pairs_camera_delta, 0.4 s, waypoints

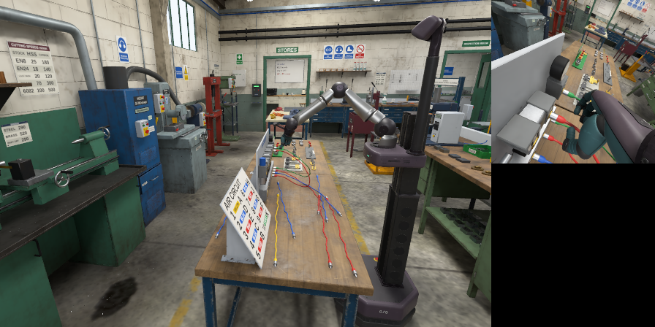R 245 -103 1869, -27 90 35, 20 -30 93, 15, tips 17 26 106, 17 68 107, 7 43 73, -10 41 62, -22 39 56. Base. Camera 709, -2 -95 -31

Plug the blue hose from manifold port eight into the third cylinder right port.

position x=+81 y=+40 z=-114 rotation rx=-0.6 ry=-23.0 rz=-6.9 grip=-1 thumb thumb_x=+0 thumb_y=+0 thumb_z=+0 index index_x=+0 index_y=+0 index_z=+0 middle middle_x=+0 middle_y=+0 middle_z=+1 ring ring_x=+0 ring_y=-1 ring_z=+4 little little_x=+0 little_y=+0 little_z=+3 | base forward=+0 left=+0 turn_left=+0.0
